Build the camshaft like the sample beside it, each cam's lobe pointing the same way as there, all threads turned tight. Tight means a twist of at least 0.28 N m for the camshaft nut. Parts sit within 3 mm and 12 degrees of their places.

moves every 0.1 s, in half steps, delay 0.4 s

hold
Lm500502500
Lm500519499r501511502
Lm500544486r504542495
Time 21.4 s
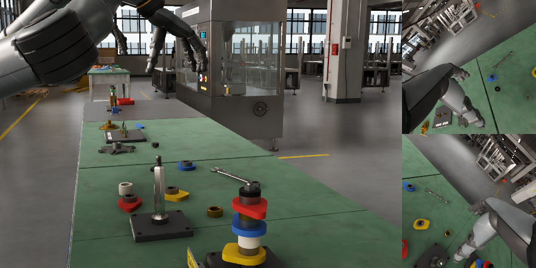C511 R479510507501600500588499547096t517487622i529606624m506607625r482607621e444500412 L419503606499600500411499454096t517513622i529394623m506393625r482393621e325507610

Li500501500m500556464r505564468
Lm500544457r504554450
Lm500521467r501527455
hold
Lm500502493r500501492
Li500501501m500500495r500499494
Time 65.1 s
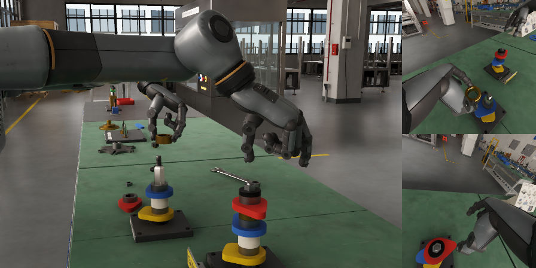C511 R526543424506597525593504463047t517502623i527590625m506543575r487540567e419504377 L474552504487588454401489507020t516481623i525433625m506455563r487458557e399521600

L500498498
hold
L500498500
Lt507474493i498528489r500499500
hold
L497500494
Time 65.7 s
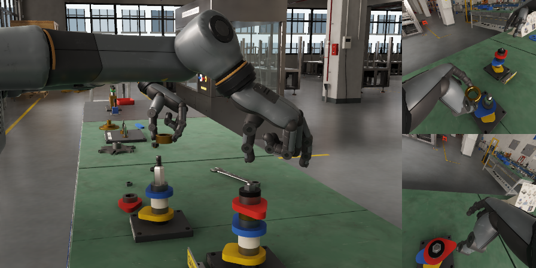C511 R526543424506597525593504463047t517502623i527590625m506543575r487540567e419504377 L474552504487588454401489507020t516481623i525433625m506455563r487458557e400521600

L495502479
L492504467
L493504461
L493508461
L494510467
L493512477
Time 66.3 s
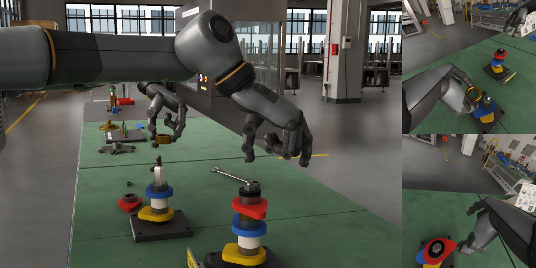C511 R526543424506597525593504463047t517502623i527590625m506543575r487540567e419504377 L473552501487588453401489507021t517481623i525433625m506455563r486457557e401522598

L496512487
L499516496
L500520500
L498524500
L500522500
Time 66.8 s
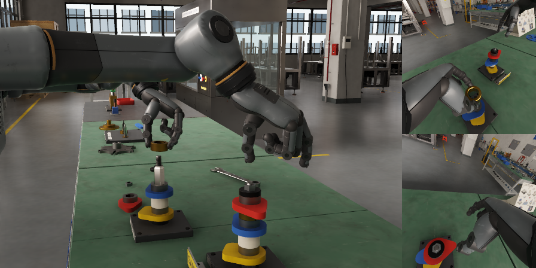C511 R526543424506597525593504463047t517502623i527590625m506543575r487540567e419504377 L472555492487588454401489507021t517481623i525433625m506455563r486457557e405524594

L500520500
L500518500
L498516500
L498516500e500502500
L500518500t504474493i498527489
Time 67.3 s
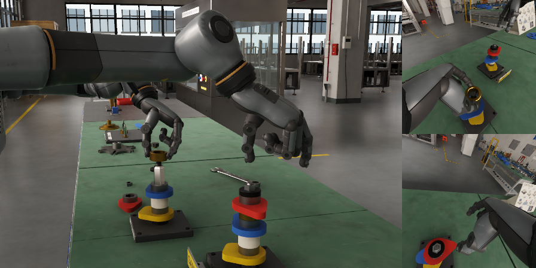C511 R526543424506597525593504463047t517502623i527590625m506543575r487540567e419504377 L472560492487588454401489507021t517481623i525433625m506455563r486457557e405526594

L500522502
L500524500
L500526500
L500526502
L500522502
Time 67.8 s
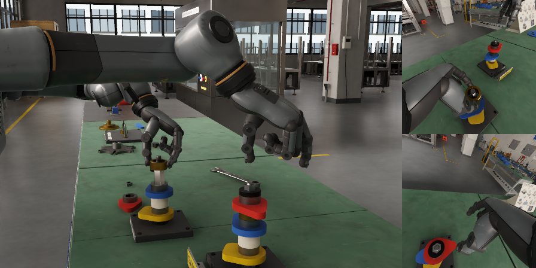C511 R526543424506597525593504463047t517502623i527590625m506543575r487540567e419504377 L472565492487588454401489507021t517481623i525433625m506455563r486457557e405528594

L500516502
L500512500
L500508500
hold
hold
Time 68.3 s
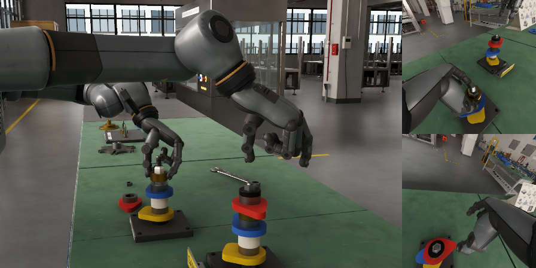C511 R526543424506597526593504463047t517502623i527590625m506543575r487540567e419504377 L472572492487588454401489507021t517481623i525433625m506455563r486457557e404532594

L500500502t503486498i499514496
L500498502t500501500i500501500
L500496500i500499500
L501494504t500501500i500498500
L503490521t500501500i500498500
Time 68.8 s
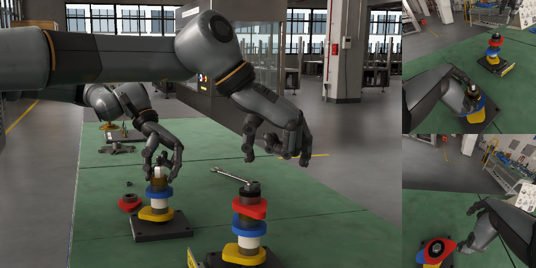C511 R526543424506597526593504463047t517502623i527590625m506543575r487540567e419504377 L472573492487588453401490507021t516481623i525434625m506455563r486457557e404533594

L505488539500502500500t500502500i500498500
L500494561500518500500t500507500i501490500m500501504r500501504e465474538
L496504578500534498500t500511500i501485500m500502507r500501505
L486516593501546496500t501515500i502482500m500501508r500501505
L474530601502554498500t500513500i501484500m500500507r500501505
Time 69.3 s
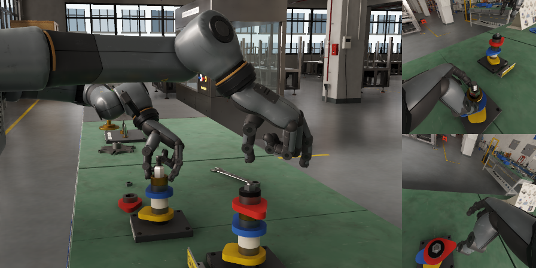C511 R526543424506597526593504463047t517502623i527590625m506543575r487540567e419504377 L472572494487588454401489507025t516484623i526431625m506455563r486457557e403532595

L467542598502560498500t500507500m500499505r500501505
L460546587500562498500t500502500r500501504
L461544567500558498500m500500502
L468538546500550498500
L472532529502538498500
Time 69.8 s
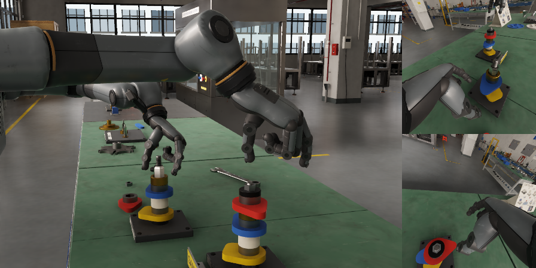C511 R526543424506597526593504463047t517502623i527590625m506543575r487540567e419504377 L468576518473588462410491543051t517500624i528409626m506456572r487459563e389527607

L478524517502528500500
L487514508
L496504501500504500500
hold
L500500500
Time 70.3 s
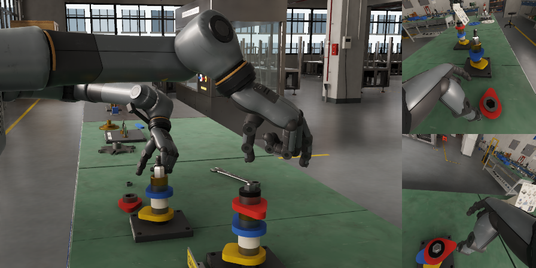C511 R526543424506597525593504463047t517502623i527590625m506543575r487540567e419504377 L459586533462589476435493576053t517501624i528407626m506456575r487459566e386532608

L498502500t500497500
L491508495t500492500i499506499
L479516489t500488500i499510499
L470524486t500489500i499510500
L466528485t500499500i500501500e487498506
L472528486t500493500i499507500m500500499r500500499e489500505
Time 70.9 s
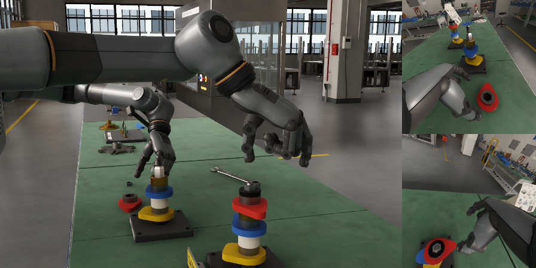C511 R526543424506597525593504463047t517502623i527590625m506543575r487540567e419504377 L457588534460589478440493580052t517500624i528407626m506456575r487459566e386533607

L479528489t501500500i500502500m500500501r500500501
L487526494t500498500i499505500
L494518497t500499500i500504500m500500501r500500501
Lt500489499i499513498m500500497r500500498
Lt500501500i500501500m500500499r500501500
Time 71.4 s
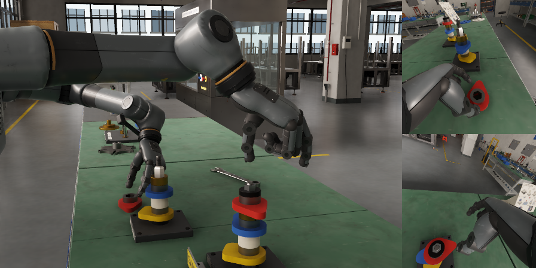C511 R526543424506597526593504463047t517502623i527590625m506543575r487540567e419504377 L450594530460589478440493580037t517490624i527416625m506456575r487459566e383534609

L500500500502502500500t500501500i500497500
Lr500500501
L500500500500500500500m500500501
Lt500497500i500503500
L498500500t500491500i499509500
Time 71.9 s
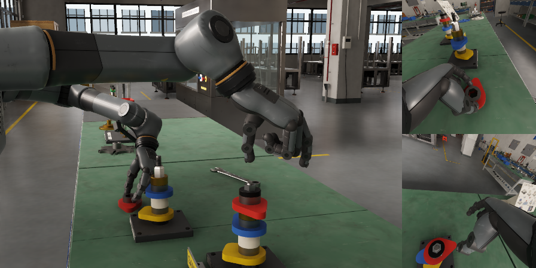C511 R526543424506597525593504463047t517502623i527590625m506543575r487540567e419504377 L449598529460589478440493580024t517482623i526428624m506456573r487460566e382535609

Lt500487500i499512500
Lt500488500i499511500
Lt500497499i500502499
Lt501488497i499511497m500500497r500500497
Lt502480494i498519493
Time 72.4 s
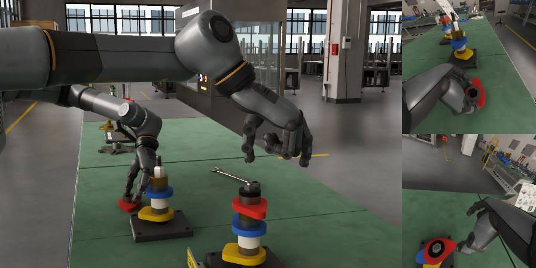C511 R526543424506597525593504463047t517502623i527590625m506543575r487540567e419504377 L448598529460589479441492580022t517481624i526428625m506456575r487460567e382535609

Lt502477494i498521493m500500497r500500497
Lt502475494i498523493m500500497r500500497
Lt503476494m500500497r500500497
Lm500500497r500500497
Lt505477494m500500497r500500497
hold
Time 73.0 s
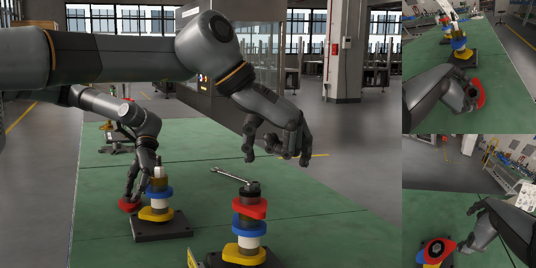C511 R526543424506597525593504463047t517502623i527590625m506543575r487540567e419504377 L448598529460589479441492580020t516479623i526430624m506456572r487460564e382535609

L500498500m500500497r500499497
L500492500t504484497i498517495m500500497
L500484500t504490499i499511498m500500497r500499498
L506468499t505488498i499513497m500499498r500499499
L513454496t505485497i499516496r500499499
L525438493498498500500t504482496i499518495m500499499r500499499
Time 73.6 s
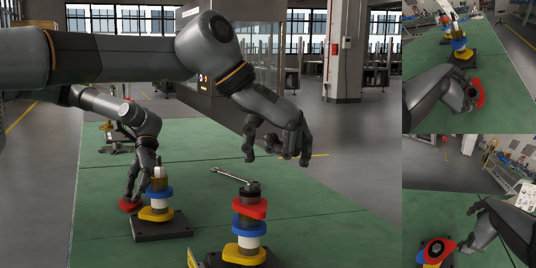C511 R526543424506597525593504463047t517502623i527590625m506543575r487540567e419504377 L448598529460589479441492580019t515478623i526429625m506456566r487459558e382535609

L536426489498496500500t503479495i498520493
L549416482500494500500t503477494i498522492
L560410474500494500500t504476494i498523492e552466475
L570408463500492500500
L575408454500492500500t506476494
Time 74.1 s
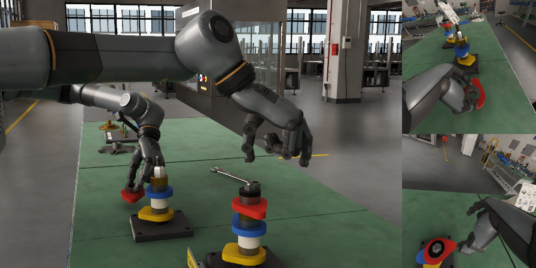C511 R526543424506597525593504463047t517502623i527590625m506543575r487540567e419504377 L451589529460589479440492580021t517479624i526429625m506455564r486458557e384532609

L572414443500492500500
L567422436500490500500
L553436433500490500500
L539448433500490498500e543468451
L520466438500490498500
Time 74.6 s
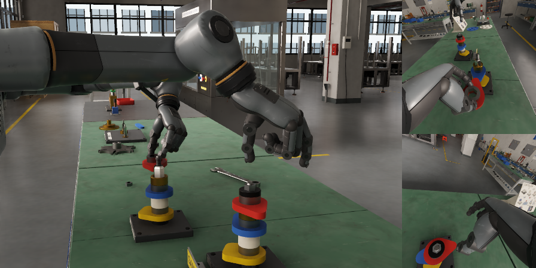C511 R526543424506597525593504463047t517502623i527590625m506543575r487540567e419504377 L468566520461589476436492576020t515479623i526430625m506455563r486457556e398525601

L507478450500492498500
L500490472498494500500
R500498502
hold
hold
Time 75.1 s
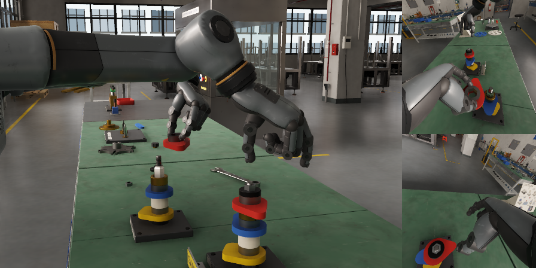C511 R526543424506597526593504463047t517502623i527590625m506543575r487540567e419504377 L482551503463589474429491570020t515479624i526430625m506455563r486457556e412517587

hold
hold
L487498490
R498500500 L476500483500502502500
L469502476497502504500
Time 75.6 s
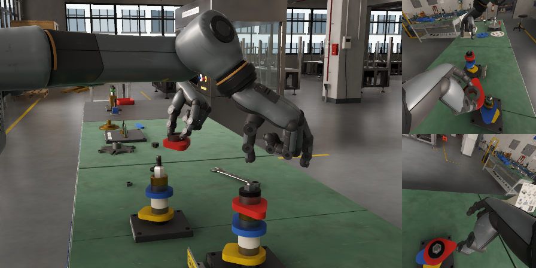C511 R526543424506597525593504463047t517502623i527590625m506543575r487540567e419504377 L482550499464589472427492568020t515479624i526430625m506455563r486457556e412517586

L467504473497502504500
L471506478497502504500
L476508483497502504500
L485510488497502504500t507476494
L493512493
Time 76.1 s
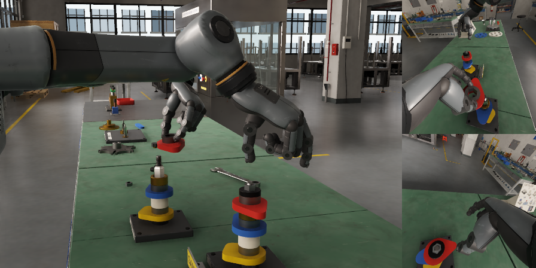C511 R526543424506597525593504463047t517502623i527590625m506543575r487540567e419504377 L478550496463589472428491569020t515479624i526430625m506455563r486457556e412517586

L496516497
L498520500e499504504
L500520502e499502504
L500518502
L500516500
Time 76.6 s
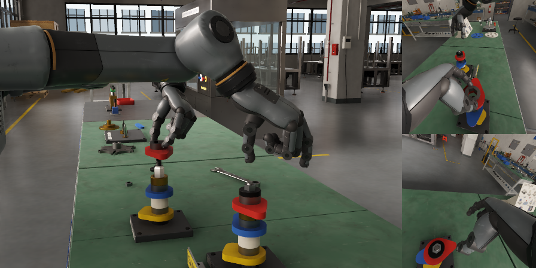C511 R526543424506597525593504463047t517502623i527590625m506543575r487540567e419504377 L472554491460587471429490570020t517479624i526430625m506455563r486457556e412520587

L500514500
L500514500
L498516500
L498516500
L500514502
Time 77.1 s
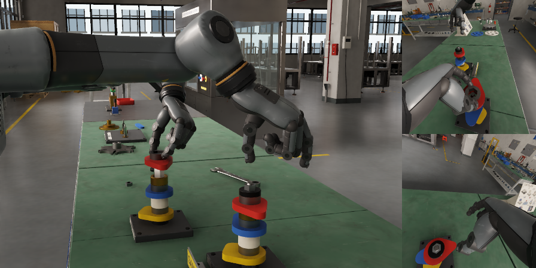C511 R526543424506597525593504463047t517502623i527590625m506543575r487540567e419505377 L472560491460587471429490570020t517479624i526430625m506455563r486457556e412521587

L500512502
L500510502
L500510502
L500508502
hold
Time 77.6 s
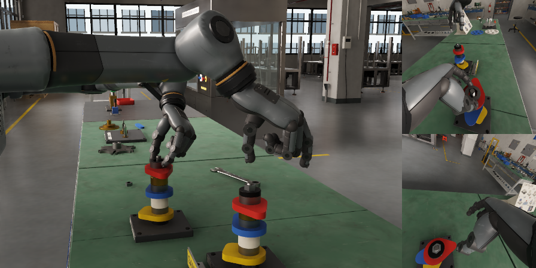C511 R526543424506597526593504463047t517502623i527590625m506543575r487540567e419505377 L472564491460587471430490570020t517479624i526430625m506455563r486457556e411524587

Lt504476493
hold
hold
L498502500t503478495i498520494
Lt502489499i499507500m500500502r500500501
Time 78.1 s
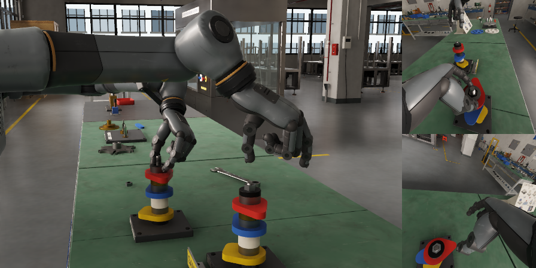C511 R526543424506597526593504463047t517502623i527590625m506543575r487540567e419505377 L472566491460587471430491570020t517479624i526430625m506455563r486457556e411525587

Lt501507502i501487503m500501505r500501503
Lt501525501i503470500m500500506r500502506
L500504500t500529499i503471499m500501508r500502507
Lt500524497i502478497m500500507r500502507
Lt500515496i501489497r500501505
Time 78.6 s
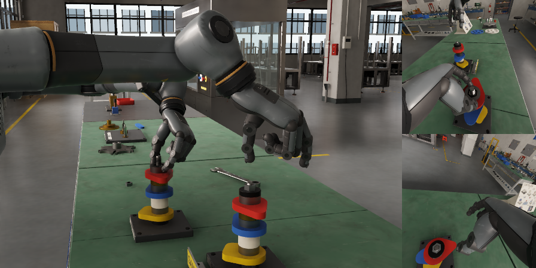C511 R526543424506597525593504463047t517502623i527590625m506543575r487540567e419505377 L472566491460587471429491570021t516479624i526429626m506455564r486457557e411525587

Lt500508498r500500503
Lm500500501
L501496506t500490501i500503500
L508492519t500484501i499510501
L513488538500498498500t500488501i499510500
